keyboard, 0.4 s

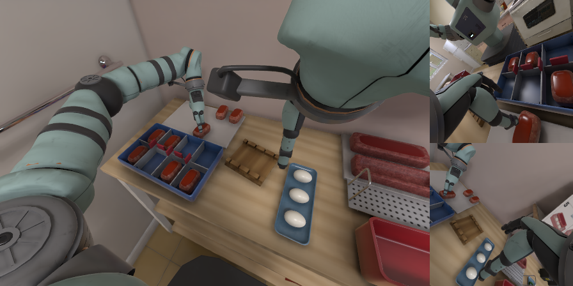R 103 190 178, 0 100 0, 43 0 90, 81, tips 13 -10 103, 18 89 104, 3 90 105. L -82 392 449, -5 100 -4, -32 2 95, 38, tips 12 -5 104, 13 -73 105, 5 -37 63. Base. Head 26 41. Camera 491, -4 74 67, 100 6 0

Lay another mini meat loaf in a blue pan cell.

L> d3 f21 w33 k2 q25 j3 x1
